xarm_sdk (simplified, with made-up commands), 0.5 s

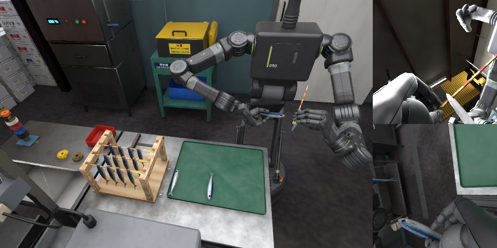R 301 -56 202, -54 84 -4, 42 23 -88, 6, tips 15 32 124, 15 62 125, 7 45 63, -11 43 56, -22 42 51. L 452 26 331, -38 -91 -18, 19 11 -98, 0, tips 15 -39 124, 21 -54 126, 4 -51 125, -13 -48 122, -27 -49 109. Base. Camera 1118 -204 876, -70 -21 -68, -23 97 -7
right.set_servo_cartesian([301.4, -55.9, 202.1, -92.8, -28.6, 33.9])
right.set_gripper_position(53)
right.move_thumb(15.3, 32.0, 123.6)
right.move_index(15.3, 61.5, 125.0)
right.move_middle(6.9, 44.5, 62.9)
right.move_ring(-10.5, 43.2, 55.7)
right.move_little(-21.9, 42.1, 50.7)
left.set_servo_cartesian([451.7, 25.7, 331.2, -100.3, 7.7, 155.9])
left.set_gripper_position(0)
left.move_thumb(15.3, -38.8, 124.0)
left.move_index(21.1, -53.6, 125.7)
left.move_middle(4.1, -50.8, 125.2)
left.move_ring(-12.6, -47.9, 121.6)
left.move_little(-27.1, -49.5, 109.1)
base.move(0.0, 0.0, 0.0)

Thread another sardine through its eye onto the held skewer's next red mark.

right.set_servo_cartesian([211.7, 21.3, 257.1, -66.1, -40.1, 36.2])
right.set_gripper_position(0)
right.move_thumb(17.2, 53.4, 115.8)
right.move_index(18.6, 40.4, 116.9)
right.move_middle(6.8, 44.6, 63.0)
right.move_ring(-10.7, 43.5, 55.5)
right.move_little(-21.2, 41.3, 51.4)
left.set_servo_cartesian([451.6, 26.1, 331.2, -100.2, 7.7, 155.9])
left.set_gripper_position(2)
left.move_thumb(15.3, -54.7, 118.0)
left.move_index(21.0, -44.5, 122.8)
left.move_middle(4.0, -46.0, 122.6)
left.move_ring(-12.1, -45.7, 120.6)
left.move_little(-27.1, -49.4, 109.1)
